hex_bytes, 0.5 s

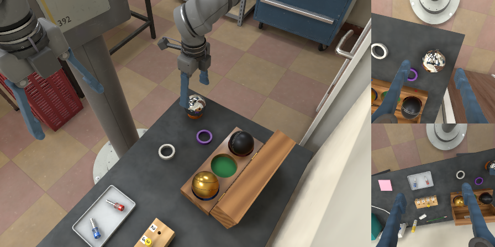R -242 382 312, 0 100 0, 63 0 78, 124. L 2 611 551, 0 100 -1, 56 1 83, 100. Camera 724, -3 82 57, 100 4 0

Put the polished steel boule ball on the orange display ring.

8008008008008008000007FD80261D7EE7F380100F
